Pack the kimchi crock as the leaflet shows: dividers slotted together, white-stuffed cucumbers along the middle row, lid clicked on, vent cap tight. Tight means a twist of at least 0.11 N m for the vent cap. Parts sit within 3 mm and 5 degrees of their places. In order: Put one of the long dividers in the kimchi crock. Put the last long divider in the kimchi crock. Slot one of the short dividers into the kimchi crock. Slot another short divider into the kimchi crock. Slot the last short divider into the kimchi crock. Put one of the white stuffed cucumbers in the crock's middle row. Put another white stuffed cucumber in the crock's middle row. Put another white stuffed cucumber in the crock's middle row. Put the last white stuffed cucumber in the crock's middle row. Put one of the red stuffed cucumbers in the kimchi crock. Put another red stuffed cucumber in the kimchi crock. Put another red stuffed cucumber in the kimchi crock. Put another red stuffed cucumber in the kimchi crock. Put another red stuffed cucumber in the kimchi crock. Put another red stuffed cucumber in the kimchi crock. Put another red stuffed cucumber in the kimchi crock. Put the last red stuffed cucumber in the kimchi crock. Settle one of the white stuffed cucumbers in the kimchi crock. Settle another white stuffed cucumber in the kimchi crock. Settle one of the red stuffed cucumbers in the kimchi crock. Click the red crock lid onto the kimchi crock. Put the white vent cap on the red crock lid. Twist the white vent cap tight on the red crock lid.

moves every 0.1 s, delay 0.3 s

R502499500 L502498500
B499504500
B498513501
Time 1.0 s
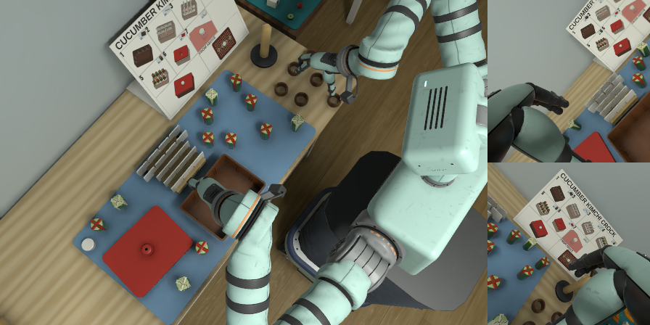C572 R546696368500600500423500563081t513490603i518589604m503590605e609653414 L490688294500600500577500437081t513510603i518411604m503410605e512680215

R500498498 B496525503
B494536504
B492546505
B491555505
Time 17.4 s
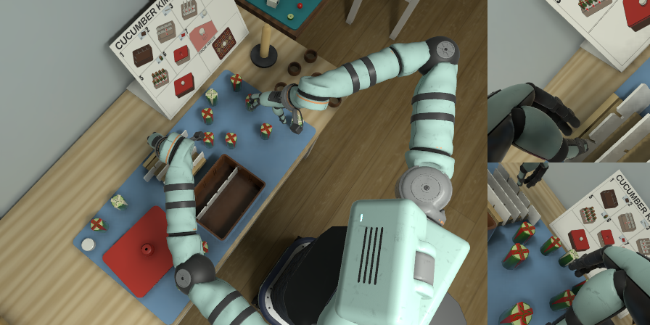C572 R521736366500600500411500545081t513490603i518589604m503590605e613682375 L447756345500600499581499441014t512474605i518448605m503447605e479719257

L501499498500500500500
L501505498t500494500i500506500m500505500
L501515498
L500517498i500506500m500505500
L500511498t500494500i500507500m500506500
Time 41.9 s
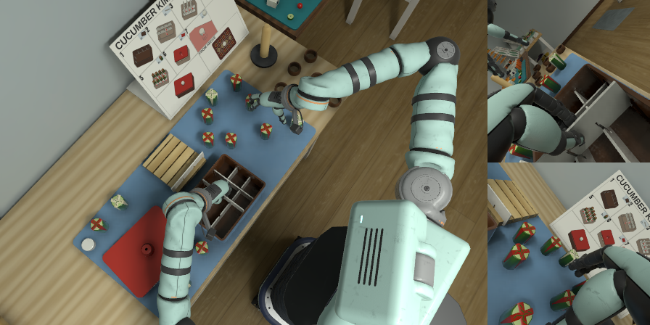C572 R521736365500600500411500545081t513490603i518589604m503590605e613682375 L491755312508599507438510422000t512466605i518455605m503455605e469737224

L501515499
L500515499499500501500
L500512499
L500508499t499492497m500504498
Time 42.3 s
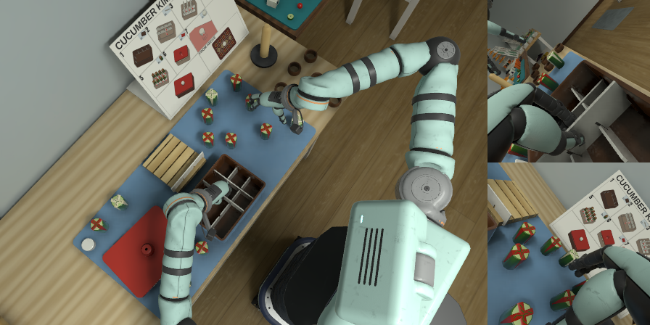C572 R521736365500600500411500545081t513490603i518589604m503590605e613682375 L491757312508599507438510422000t512466605i518455605m503455605e470739223

hold
hold
hold
Ri499500500m500494500
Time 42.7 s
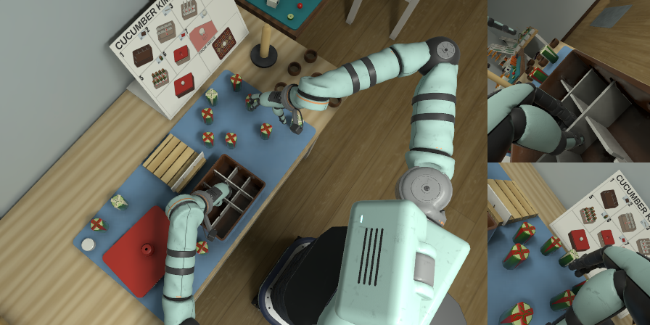C572 R521736365500600500411500545081t513490603i518589604m503590605e613682375 L491764312508600506438509422000t512466605i518455605m503455605e471741223

Ri498500500m500472495
Ri496500500m501453477
Ri496500500m502455463
Rm502473465
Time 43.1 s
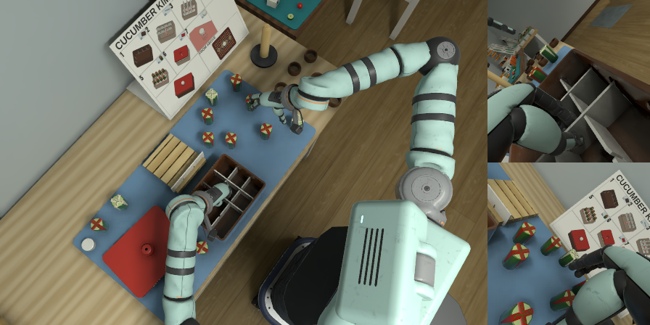C572 R521736365500600500411500545081t513490603i518589604m503589605e613682375 L491764312507600506438509422000t512466604i518455605m503455605e471741223

hold
hold
Rm500500495
R502499499t500502501i500497501 Lt500494498i499505498m501503499
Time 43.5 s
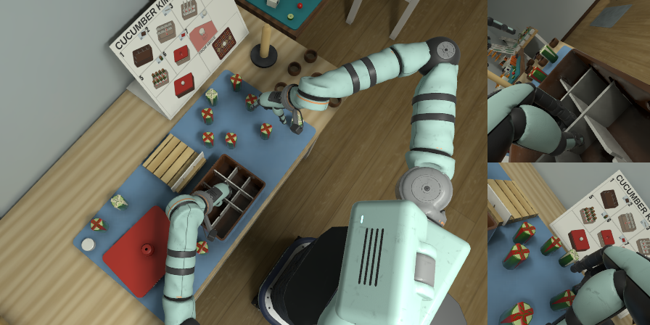C572 R521736365500600500411500545061t513490603i513589604m505538573e613682375 L491764312507600506438509422000t512466604i518455605m503455605e471741223

R509504501500503500500t500508501i500492501 Lt500498500i500502500m500501500
R519509504500508500500t500511501i500488501 Lt500501500i500499500m500499500
R531516508501516500500t500512501i500489500 Lt500501500i500499500
R541522511501523500500 Lt500502500i500498500m500498500
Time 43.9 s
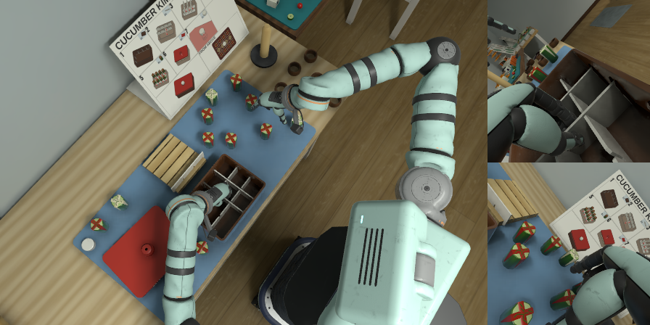C572 R522737366500600500411500545059t513490603i513586605m505537563e614682375 L491764312507600506438509422000t512466604i518455605m503455605e471741223

R543525512500525500500t500506499i500494499 Lt500503500i500497500m500497500
R540526511500523500500t500503498i500497499 L501498499t500506500i500494500m500494500
R527524506500514499500t500507499i500495500 L501495499
R513520502500505499500t500502500 L500490499
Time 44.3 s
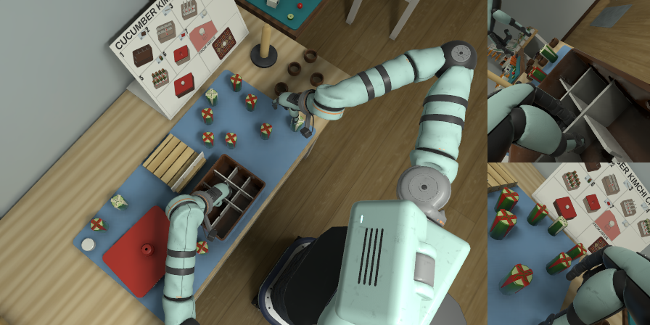C572 R536745370499600500426500568039t513503606i513573606m505537562e623682373 L491764312507600506438509422003t512468605i518453606m503453606e471741223

R504511500t500512500i500486499m500500498 L500481499i500499500
Rt500503500i500498500m500499500 L499473500500497500500
Rt500508499i500493499 L495470502499483500500
Rt500499500i500506501m500500501 L490472506498469500500e493486499
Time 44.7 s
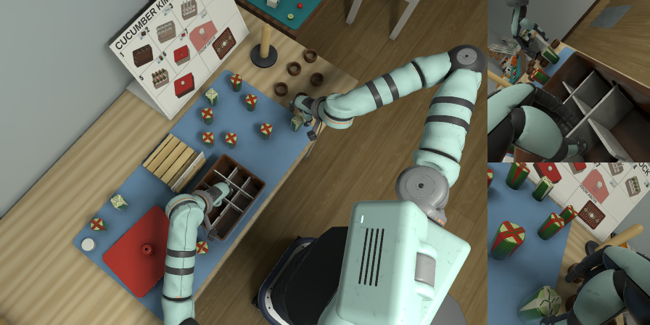C572 R546755373500600500439500579032t513508605i513568605m505537562e629684372 L491761312507600506438509422013t512473605i518447606m503448606e471740223

L484482512498461500500e496490502
L478494517498457500500e498493508
Rt500498500i500502500 L475500519498457501500e500493513
L475501519498456501500e503493520
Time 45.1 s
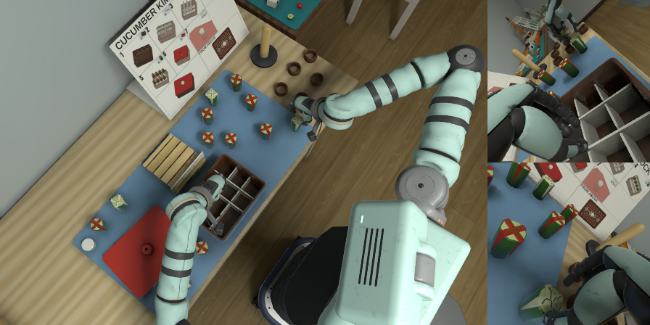C572 R546756373500600500439500579022t513515604i513562605m505536562e628684372 L488751314506600505459507409013t512474605i518447606m503448606e467734223

L476500519498456501500
L475501519497456501500
L473503520497457502500
L474507519498461502500
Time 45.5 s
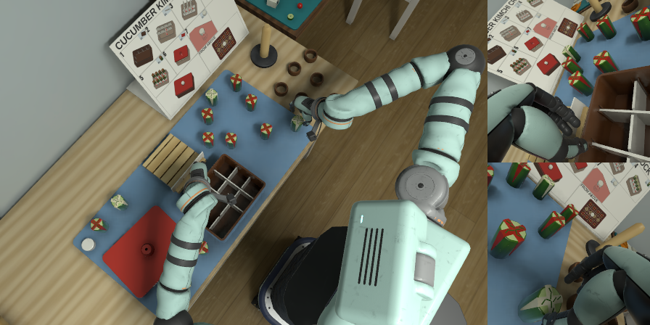C572 R546756373500600500439500579027t513512605i513567606m505537562e628684372 L478750322503600504523503403013t512474605i518448606m503448606e467730229

L483514513499476501500
L492518505
R500498498 L497512500500499501500
L499504498
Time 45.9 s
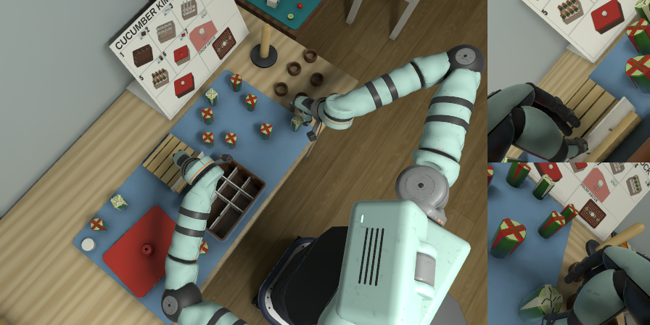C572 R546756373500600500439500579028t513512604i513567606m505537562e628684372 L465753332501600500579499438013t512474605i518448606m503448606e471725243

hold
hold
hold
hold
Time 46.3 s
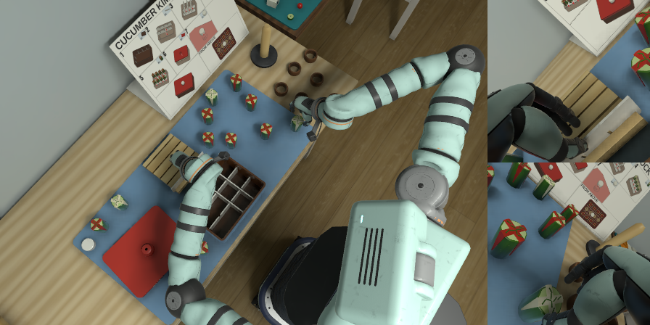C572 R546756373500600500439500579028t513512604i513567606m505537562e628684372 L464757333500600500580500441013t512474605i518448606m503448606e473727245

L501509498t501494500i500506500m500506500
L501518498
L500515499t500494500i500506500m500506500
L500508499t500494500i500507500m500506500
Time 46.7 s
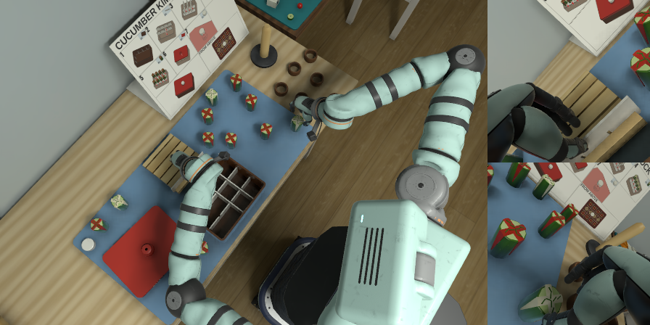C572 R546756373500600500439500579028t513512604i513567606m505537562e628684372 L464758333500600500580500440013t512474605i518448606m503448606e473727245

Lt500495500m500505500
L500499498t500497499i499503499m500501499
Lt501493497i499504498m501502498
L500498499t501491496
